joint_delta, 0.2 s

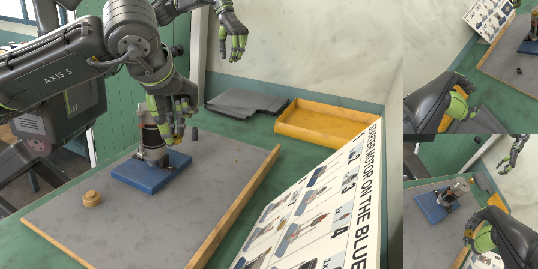R joints 115 50 -89 65 130 -94 -71, 517 -291 186, 18 0 -98, -4 100 -1, 17, tips 16 30 124, 24 60 124, 7 64 126, -10 43 56, -22 42 51. L joints -41 138 62 77 129 -69 -10, 529 210 239, 0 0 -100, -76 65 0, 33, tips 15 -23 125, 24 -70 125, 6 -71 125, -10 -40 66, -22 -39 59. Torso joints 256. Base. Camera 678 -728 427, -21 87 -46, 96 26 5

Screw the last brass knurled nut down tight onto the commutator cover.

R541504513546528476551486t499507498i499499500m500493497r500500500l501499501 L500501500499500499500499t500500500i500500500m500500500r500499499l500500499 T499
